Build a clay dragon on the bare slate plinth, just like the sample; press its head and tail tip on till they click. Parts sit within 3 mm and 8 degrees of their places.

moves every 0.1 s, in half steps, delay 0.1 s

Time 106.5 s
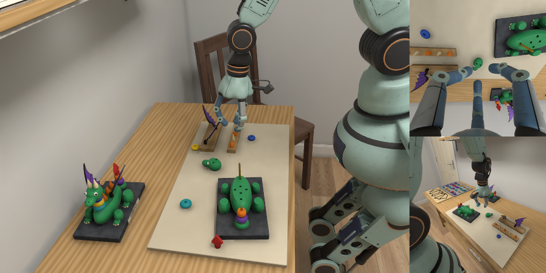C532 R511624470488599496424489435029t500480647i524514647m483510646e571494470

R514520609493598490500t500504498i497498498m505497498
R514524606496598490500t500499500i496498500m500500501
R515530611496598490500t500503499i496497498m503498498
R515534611497596491500t500506498i491495497m508496496
R515542613499594493500t500499501i499499501m498501501
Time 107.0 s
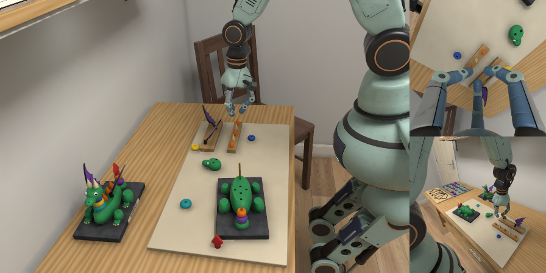C532 R515631500495600497403496522017t500484645i516509645m487507644e565499482

R514552612500590492500
R513562599502576493500
R510568579503560494500
R506560550503540497500t500499500m499501500
R502546523503524500500
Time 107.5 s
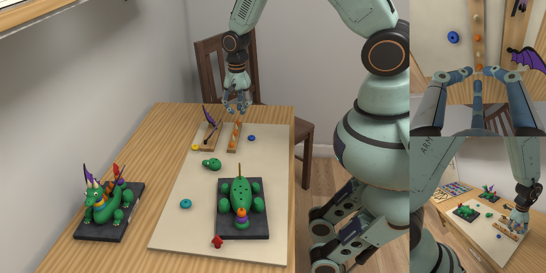C532 R519648524500600499437501578024t500480647i517510647m483510647e556511497

R500526506503510500500
hold
hold
R500500500500500500500
hold
hold
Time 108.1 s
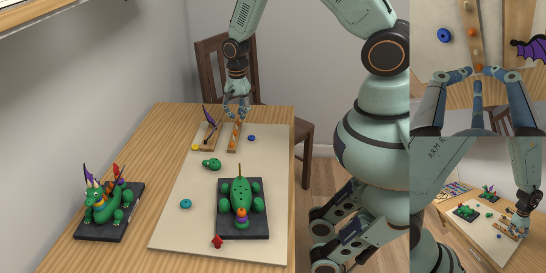C532 R519650524500600499440501580024t500480647i517510647m483510647e554513499

R497514500
R494530503501500501500
R496536501
R497532500
R500520500
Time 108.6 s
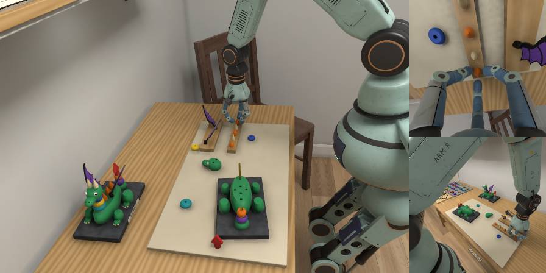C532 R518657525500600500440500580024t500480647i517510647m483510647e551518501

hold
hold
Rt500505500i495497500m504497500
hold
Rt500505500i499500500m504497500
Rt500505500m505498500
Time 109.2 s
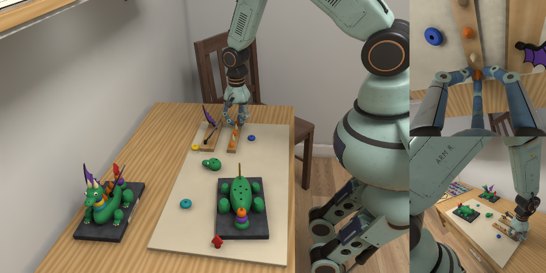C532 R518658525499600500440500580018t500484647i516509648m486508647e550518501

Rt500505500m505498500
Rt500501499i497498498m501499499
Rt500503498i492495496m505497497
Rt500506496i488492494m509494494
Rt500509496i486492493m511494494
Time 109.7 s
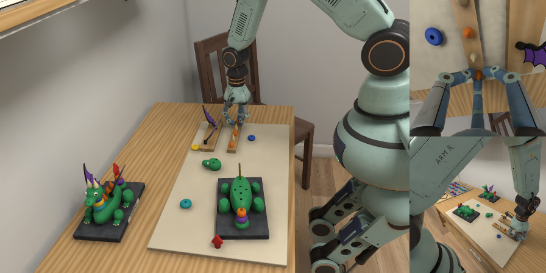C532 R518658525499600500440500580014t500487646i516509647m488507646e550518501

Ri490494495
Rt500508496i491495496m510494494
Rm510493494
hold
R500500500
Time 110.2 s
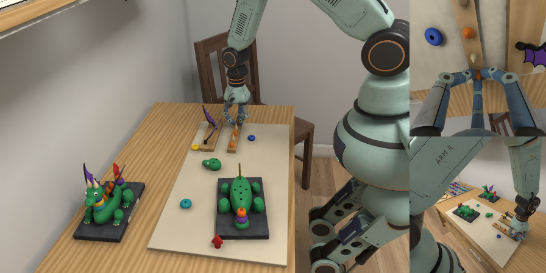C532 R518658525499600500440500580011t500488646i513508646m489507646e550518501

R500494500
R500486500
R500482500
R499478499500498500500
R497462494499494499500
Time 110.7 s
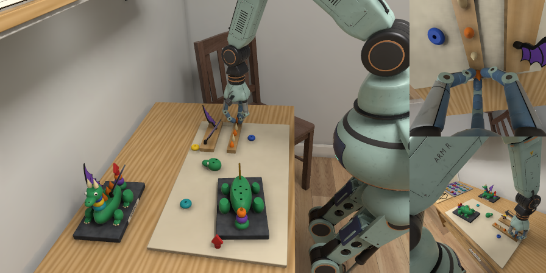C532 R518654524499600500439500579011t500487646i513508646m489506646e552516500

R496442487499486499500m509493494
R495420463500476500500
R494410436499466499500
R494414414499458499500i493495496m508493495
R495426399497452500500i492494495m509493494
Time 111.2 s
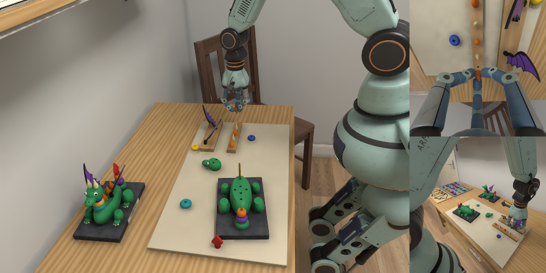C532 R517636514500600500424500565011t500487646i512508646m488506646e563502487

R493436390496446499500
R492448385496444499500m509493495
R492458380494440500500
R493464378494438500500
R493472378494438500500
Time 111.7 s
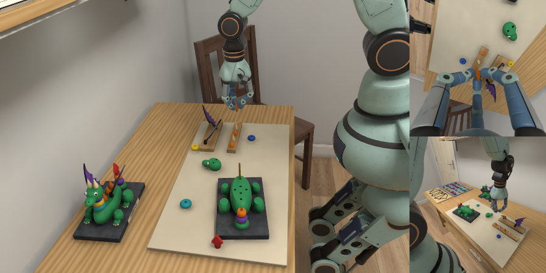C532 R515621483500600498402501518011t500487646i512507646m488505646e572493472

R492480374496438501500
R492490371494440503500
R494500373493442501500
R495512374494444500500
R495524377496448501500
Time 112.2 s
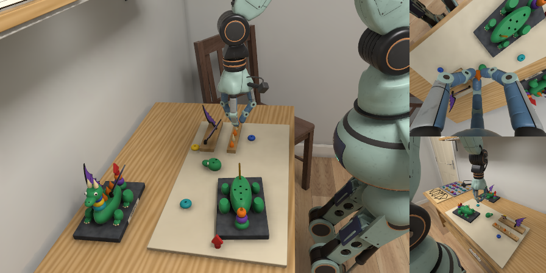C532 R513617449501600495407500462011t500487646i512507646m488505646e572493462

R495544385494454503500
R496564404494462503500t499509496i493494496
R497578436496470501500
R498586466496478501500
R497572486
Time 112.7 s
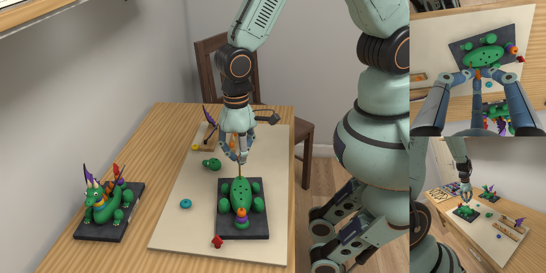C532 R513632425502600494427497432011t500487646i512507646m488505646e558503451

R500552494
R500526500
Rt499506497i497496498m507495496
Rt499506497
Rt499506497
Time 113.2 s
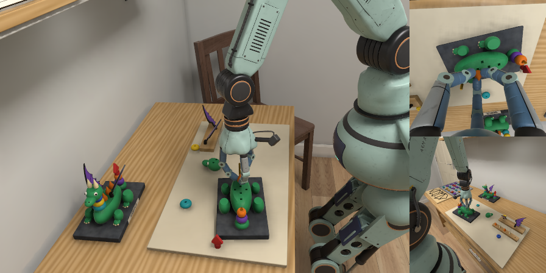C532 R512642424502600492429496430011t500487646i512507646m488505646e554507449

Rt499507497
hold
hold
R500504500499494499500
R499506499496490499500
hold
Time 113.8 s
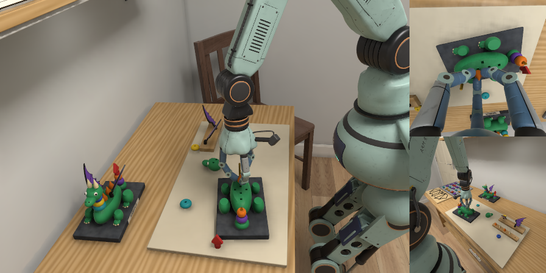C532 R512642423503600491431495427011t500487646i513507646m488505646e553507449

hold
hold
hold
R500506500
R500510500
R500510500
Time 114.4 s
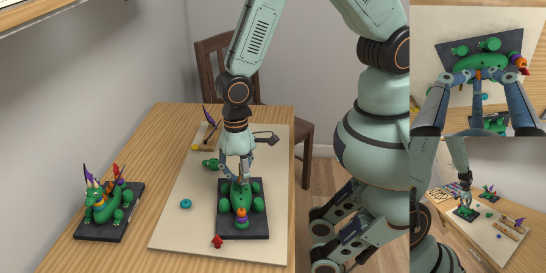C532 R512643423503600490432495427011t500487646i513507646m488505646e553508449

R500510500
hold
hold
hold
R500506500
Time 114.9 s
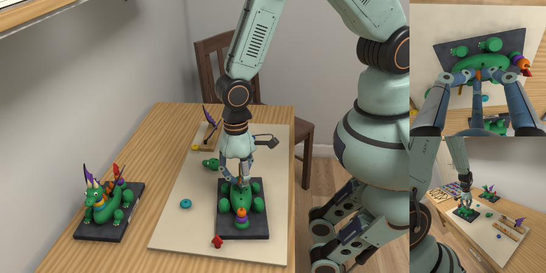C532 R512645423503600490432495427011t500487646i513507646m488505646e552509449

R500514500
hold
hold
Rt499505498i497496498m505495497
Rt500502499i499499499m502498499
Rt500499500i501501500m499501500
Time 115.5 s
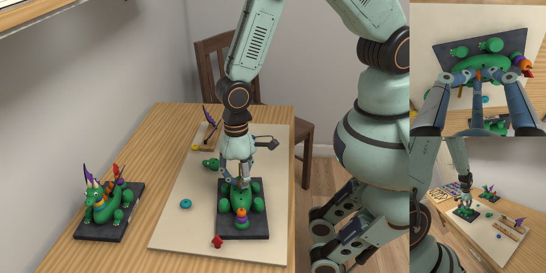C532 R512646423503600491432495427012t500487646i513508646m488506646e551510448

Rt500497500i503502500m497502500
Rt500495500i503502500m496502500
Ri503501500
Ri501500500m496502501
Rt500496501
